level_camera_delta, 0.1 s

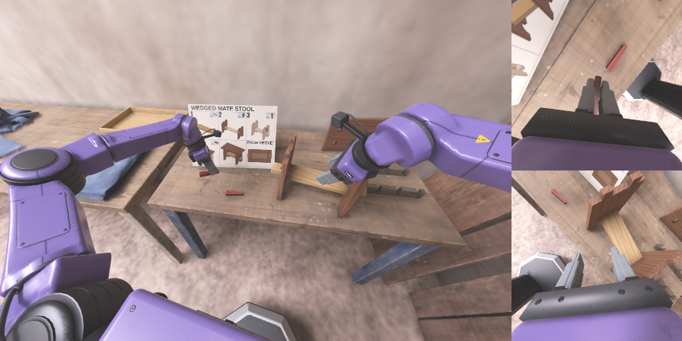R 192 325 315, -20 85 48, 64 -25 72, 52. L -178 509 500, 30 95 -5, 32 -15 -94, 14. Base. Head 16 46. Camera 621, 0 72 70, 100 0 0

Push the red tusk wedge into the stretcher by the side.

R463489495510488484500 L553464474486492503486 B500500500
